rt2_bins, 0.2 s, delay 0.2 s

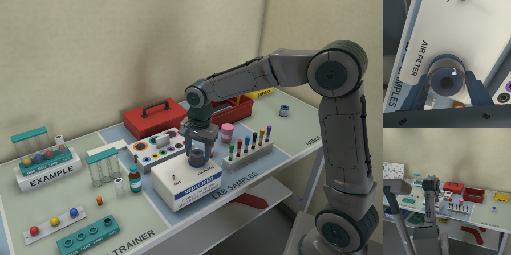R 503 -50 121, 1 1 -100, 100 7 1, 52. Camera 163 589 736, 41 -71 -57, -86 -50 1

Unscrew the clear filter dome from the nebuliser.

0 130 129 128 128 129 218 159
